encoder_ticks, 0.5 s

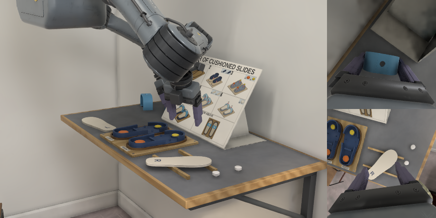R joints -12 62 -18 140 -64 -43 -84, 285 -235 962, 30 23 -93, 46 -88 -6, 76. L joints 56 32 -74 37 -54 12 -158, 606 311 834, 20 -43 -88, -91 -42 0, 89. Torso joints 540. Base. Camera -494 -1353 1361, 51 82 -26, 85 -53 1
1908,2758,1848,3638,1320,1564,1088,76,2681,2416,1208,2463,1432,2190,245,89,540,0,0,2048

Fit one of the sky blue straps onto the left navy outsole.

1974,2719,1795,3645,1221,1484,1277,76,2600,2606,1319,2853,1414,2031,464,84,540,0,0,2048
